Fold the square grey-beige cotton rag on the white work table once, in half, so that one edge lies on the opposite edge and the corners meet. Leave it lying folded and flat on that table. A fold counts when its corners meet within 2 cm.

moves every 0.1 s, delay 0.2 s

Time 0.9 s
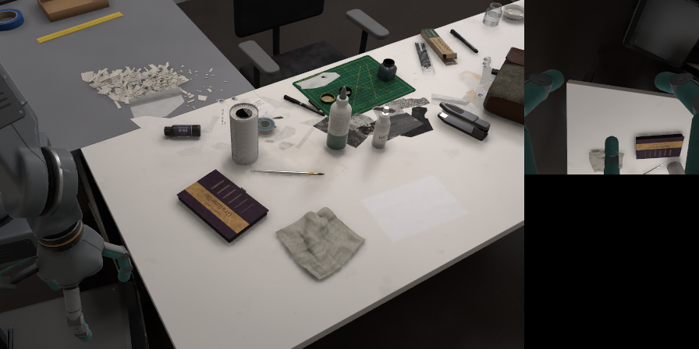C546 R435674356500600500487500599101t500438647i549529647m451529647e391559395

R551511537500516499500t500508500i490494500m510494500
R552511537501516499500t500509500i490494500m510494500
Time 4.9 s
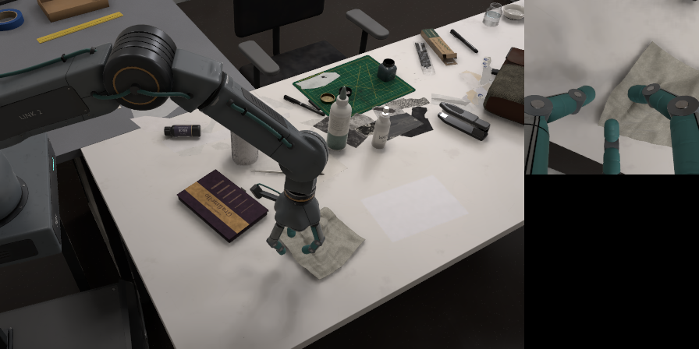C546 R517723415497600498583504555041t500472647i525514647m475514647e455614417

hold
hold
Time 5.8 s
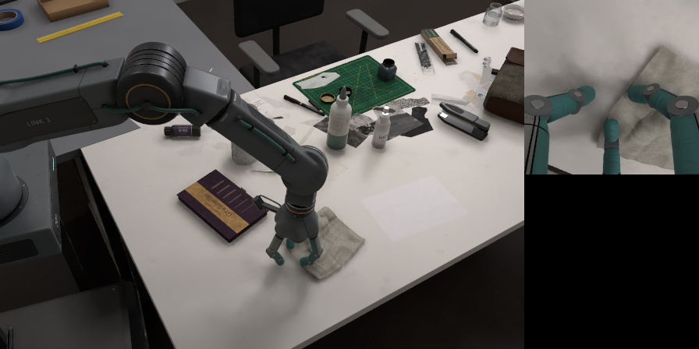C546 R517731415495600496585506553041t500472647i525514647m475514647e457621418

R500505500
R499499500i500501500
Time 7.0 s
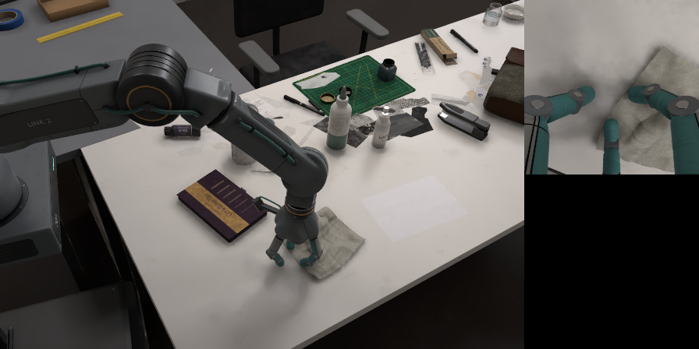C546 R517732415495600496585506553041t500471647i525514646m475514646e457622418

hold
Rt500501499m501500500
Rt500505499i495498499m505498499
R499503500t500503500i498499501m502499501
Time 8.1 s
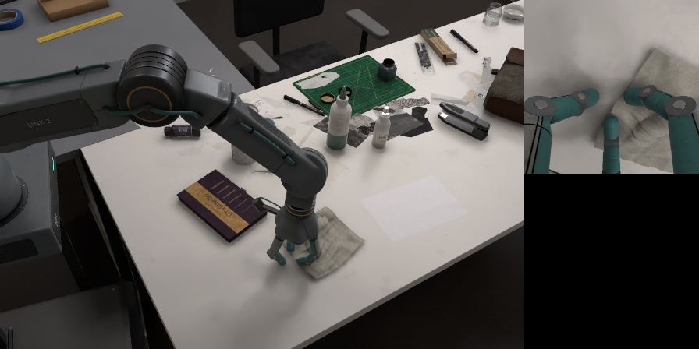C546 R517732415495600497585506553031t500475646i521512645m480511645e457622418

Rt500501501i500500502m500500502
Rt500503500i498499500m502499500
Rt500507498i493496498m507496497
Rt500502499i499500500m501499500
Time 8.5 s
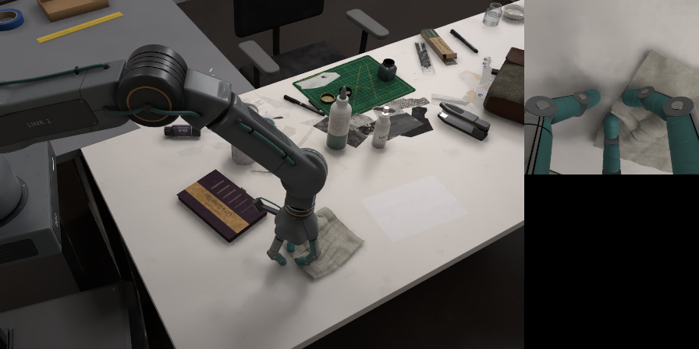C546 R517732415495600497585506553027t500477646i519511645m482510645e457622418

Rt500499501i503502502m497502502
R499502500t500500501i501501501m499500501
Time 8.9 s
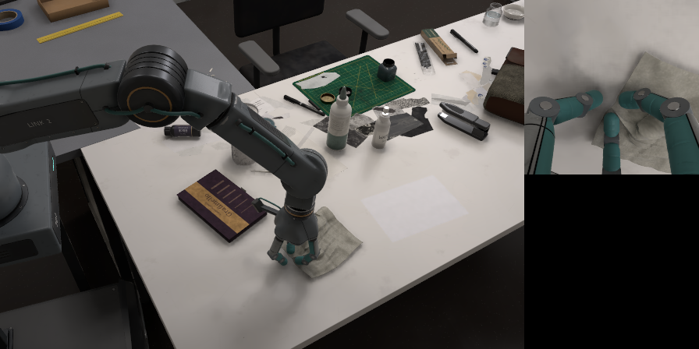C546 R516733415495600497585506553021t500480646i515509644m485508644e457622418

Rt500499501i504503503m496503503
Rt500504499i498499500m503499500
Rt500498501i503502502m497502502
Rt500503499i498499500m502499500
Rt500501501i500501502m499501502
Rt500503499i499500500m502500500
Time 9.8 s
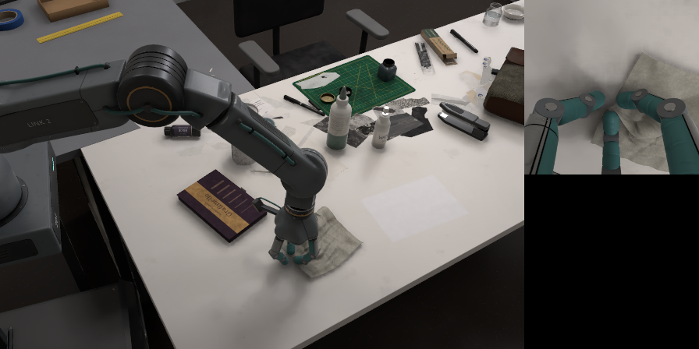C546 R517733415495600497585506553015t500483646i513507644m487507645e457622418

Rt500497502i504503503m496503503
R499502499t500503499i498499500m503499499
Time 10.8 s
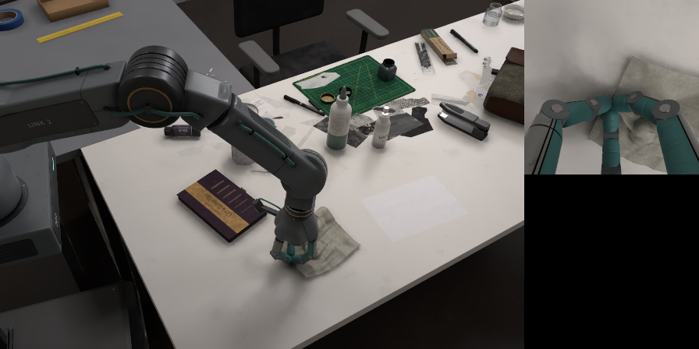C546 R517733415495600496585506553002t500491644i509504643m493503643e457622418

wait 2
R498498499
R496495498500501501500
R493490496
R491484495m510495494
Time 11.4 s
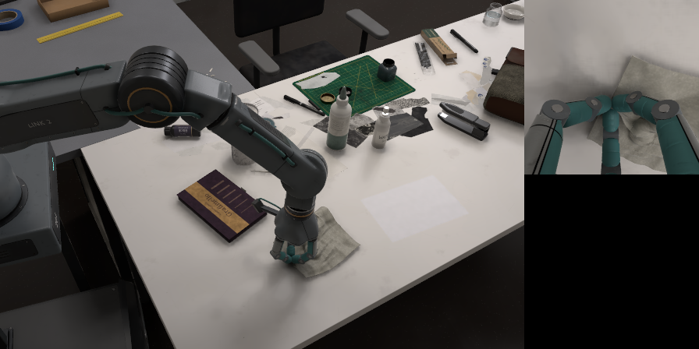C546 R516733415495600496585506553001t500491644i508504643m493503643e457622418

R490480494
R490479494
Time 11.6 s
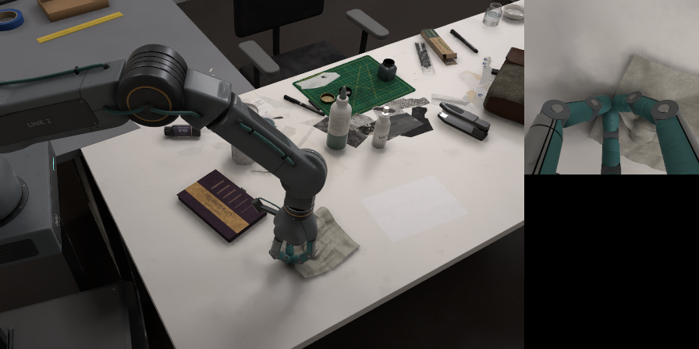C546 R516733414494600496585507552001t500491644i508504643m493503643e457621417

R492483495
R494487496
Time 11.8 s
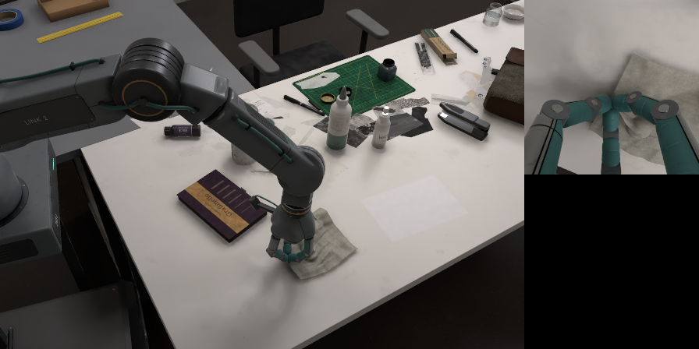C546 R514729413494600496585507552001t500491644i508504643m493503643e456618417

R496492498
hold
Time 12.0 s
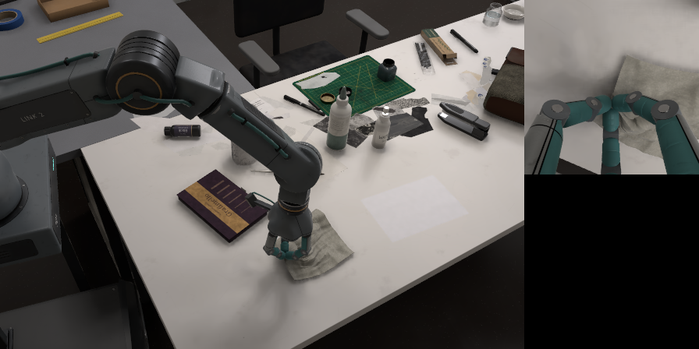C546 R513726412494600496585507552001t500491644i508504643m493503643e455614416

hold
hold
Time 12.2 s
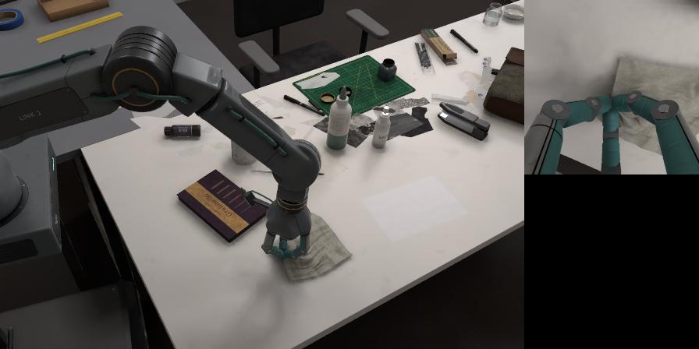C546 R512724412494600496585507552001t500491644i508504643m493503643e454613416

hold
R501500497500497500500
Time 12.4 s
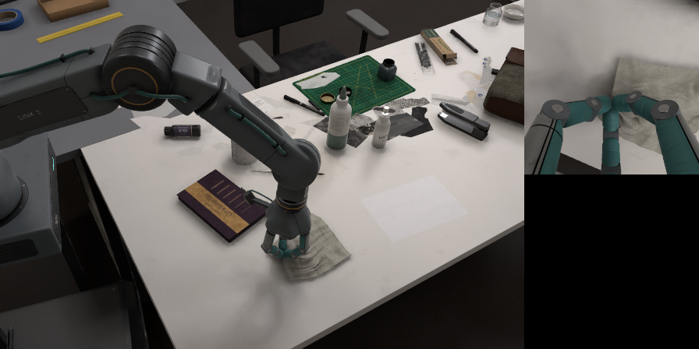C546 R512724412494600496585507552001t500491644i508504643m493503643e454612416

R502501493500494499500
R505503487500487498500
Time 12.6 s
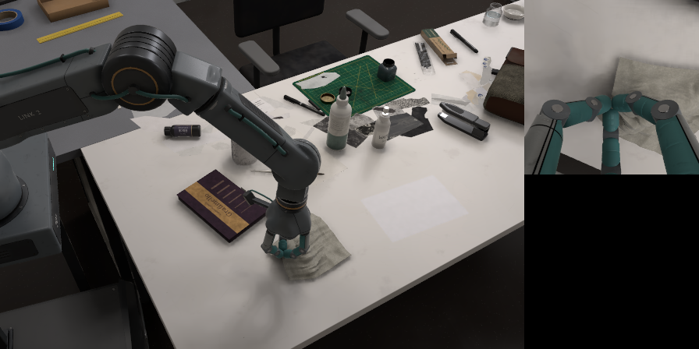C546 R512724412494600496585507552001t500491644i508504643m493503643e454612416

R507504482499482497500
R510505478499478496500
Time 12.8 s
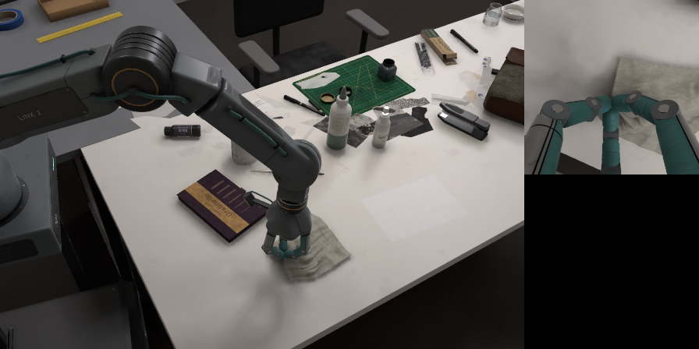C546 R512724412494600496584507553001t500491644i508504643m493503643e454613416

R511506476498476496500
R511505477497476497500
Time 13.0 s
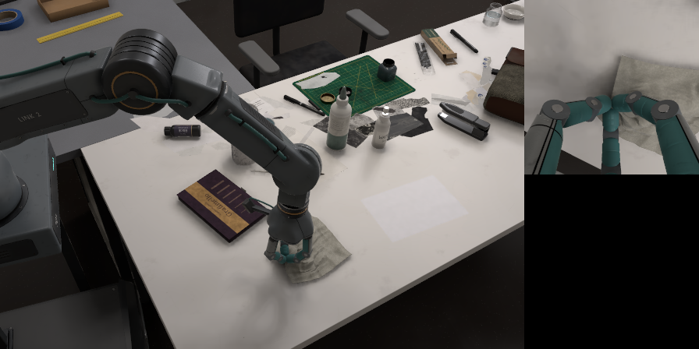C546 R513725408496600496578506562001t500491644i508504643m493503643e454613414

R512505478496475497500
R513504480495476498500
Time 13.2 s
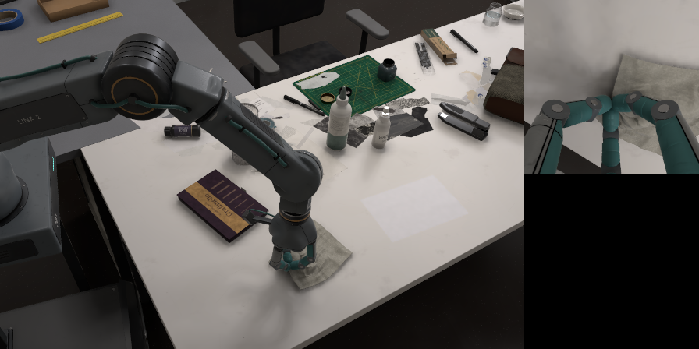C546 R515726405498600495572505570001t500491644i508504643m493503643e454615412

R513503482495476498500
R514502485494476499500
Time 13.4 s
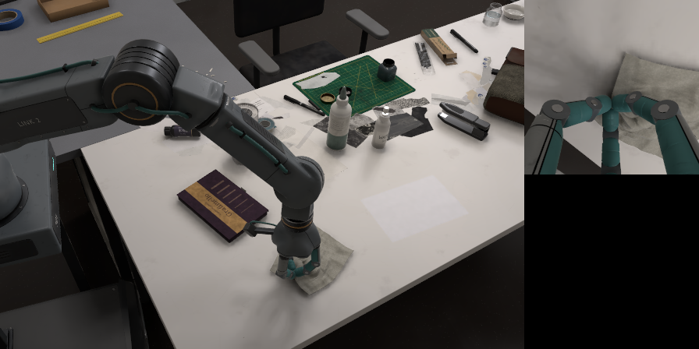C546 R517727402501600493561505579001t500491644i508504643m493503643e455616411

R515500488493476499500
R515500491492477500500
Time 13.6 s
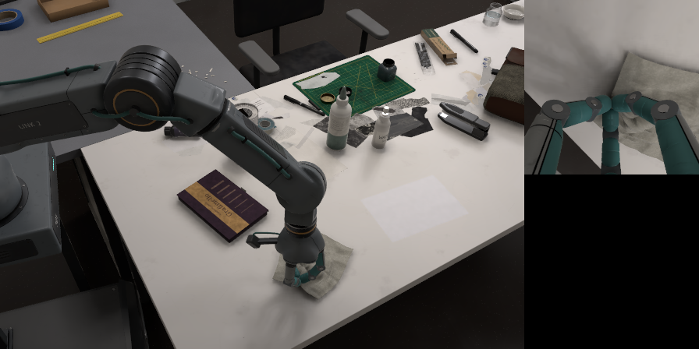C546 R520728397504599490546507589001t500491644i508504643m493503643e455618410

R516498494491477500500
R517496497490477501500
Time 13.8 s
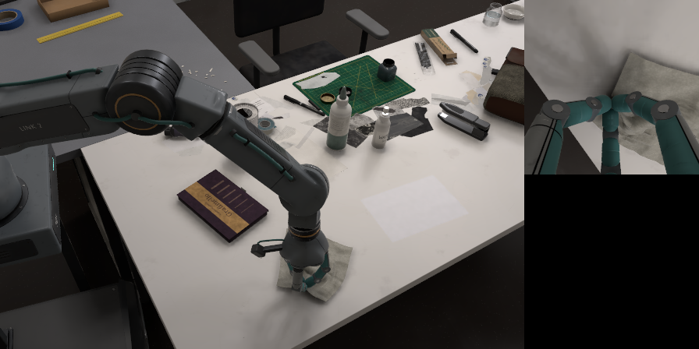C546 R523728395506599487533510594001t500491644i508504643m493503643e456619409

R518495500489478502500
R518494502488478502500
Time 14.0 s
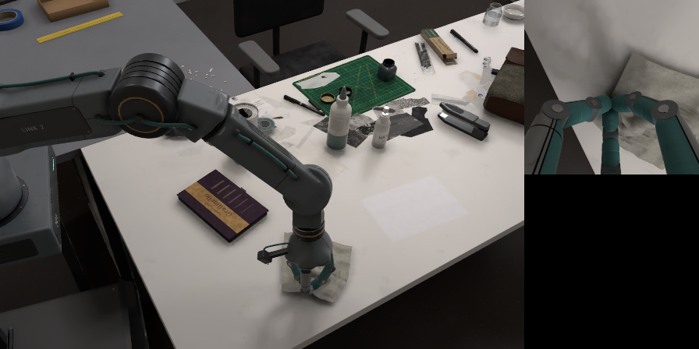C546 R525728393508598483520515597001t500491644i508504643m493503643e457621410

R517493504488479503500
R515494504488479504500
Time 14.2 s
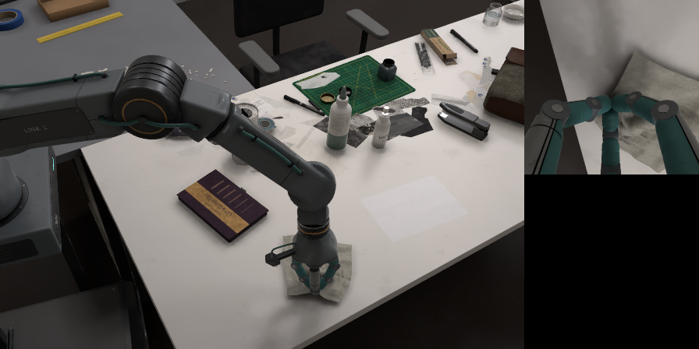C546 R528728393509598480510519598001t500491644i508504643m493503643e457623412

R512495504487479504500
R509496504487479505500
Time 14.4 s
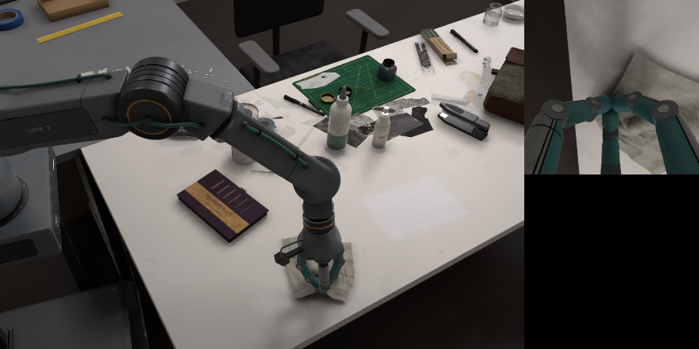C546 R532727394511596473494528596001t500491644i508504643m493503643e458625414

R506497503487480505500
R503498501491486504500
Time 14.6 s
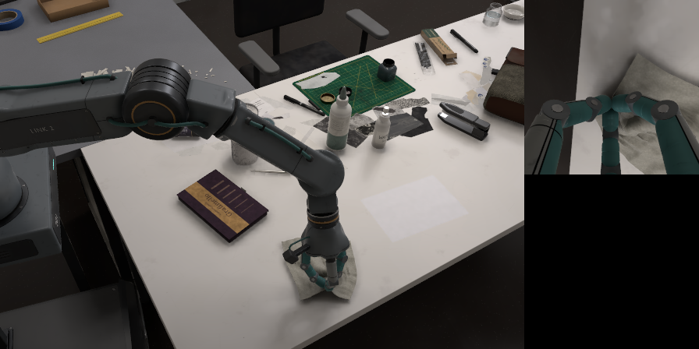C546 R534726394512594467481534592001t500491644i508504643m492503643e459627416

hold
hold
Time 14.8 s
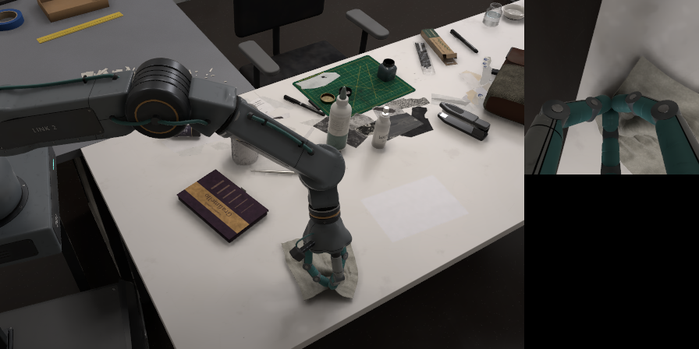C546 R535726394513592462469540586001t500491644i508504643m492503643e459628419

hold
hold
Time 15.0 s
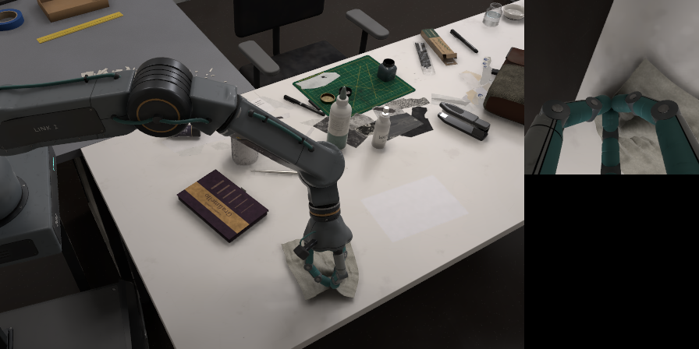C546 R536725395514590459463543583001t500491644i508504643m492503643e459629420

R501493502498497499500
R503487505495493498500
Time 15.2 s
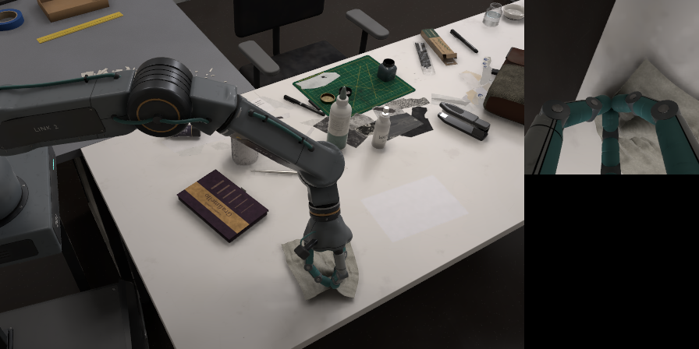C546 R536725394514590459463543582001t500491644i508504643m492503643e459629420

R505480508491489496500
R506475510488485495500
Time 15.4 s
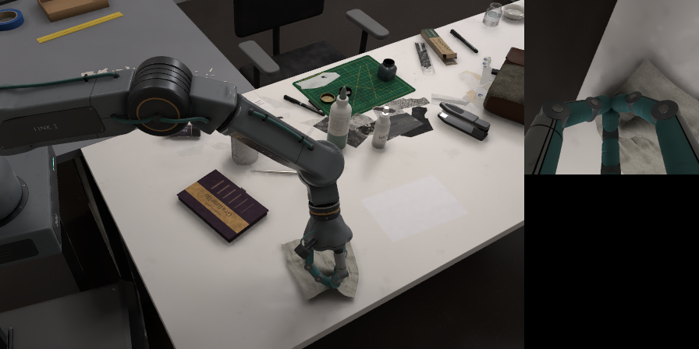C546 R536724395515590458462544581001t500491644i508504643m492503643e459629420

R507472512486484495500
R508471513485483496500
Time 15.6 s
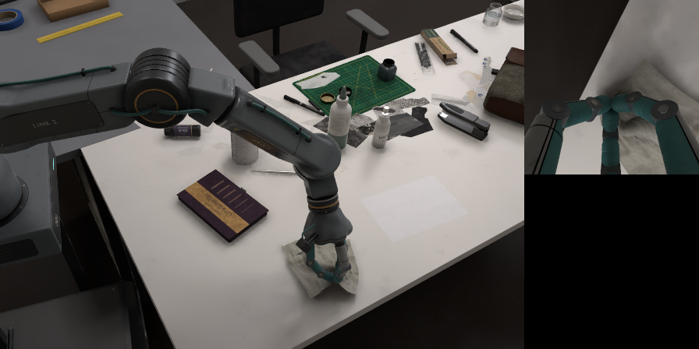C546 R537721396520587455457550576001t500491644i508504643m492503643e458626422

R508471513485484496500
R509470512484484497500
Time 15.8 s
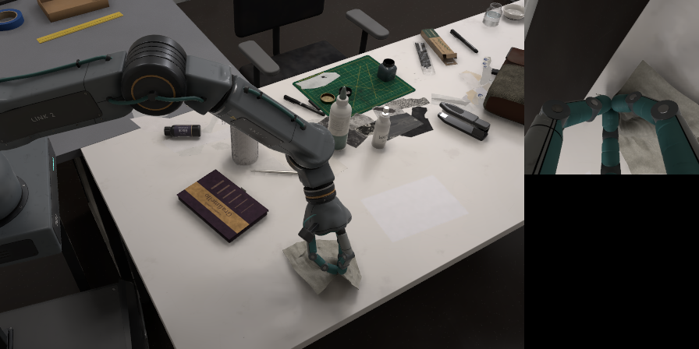C546 R539716398527582450452557567001t500491644i508504643m492503643e457621424

R508470512483485497500
R508471512483486497500
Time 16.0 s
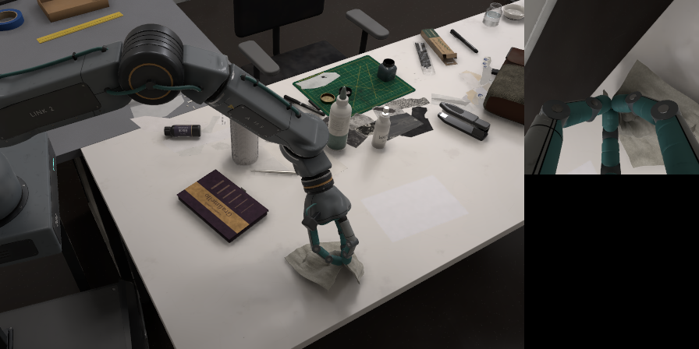C546 R540713399532578447448562559001t500491644i508504643m492503643e456618427

R506477510486488498500
R505483507490492498500
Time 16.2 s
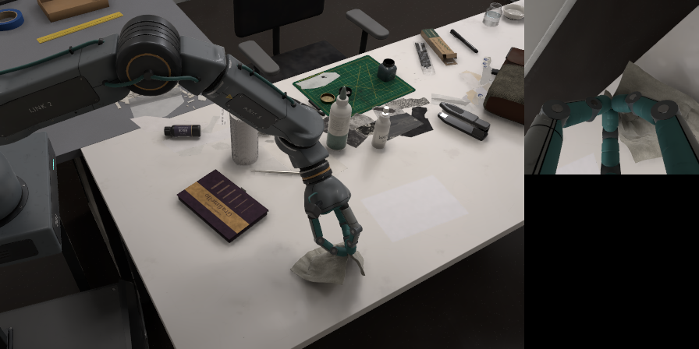C546 R542706402540571442444569545001t500491644i508504643m492502643e455616430

hold
hold
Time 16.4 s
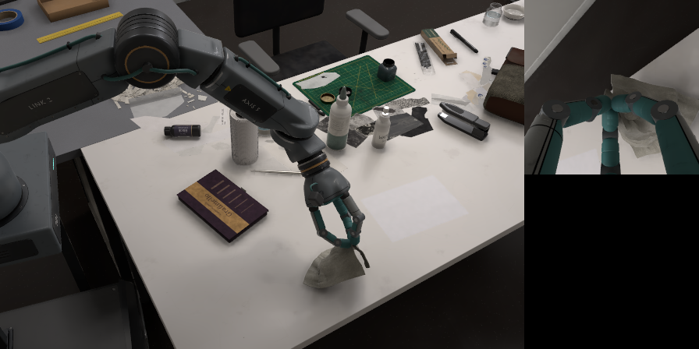C546 R543703403544566440442573537001t500491644i508504643m492502643e454614432

R500498500499499500500
hold
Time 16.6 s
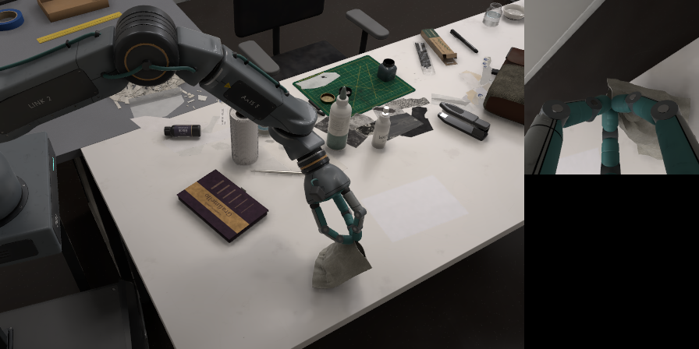C546 R544701404547563438441575532001t500491644i508504643m492502643e453613433

hold
hold
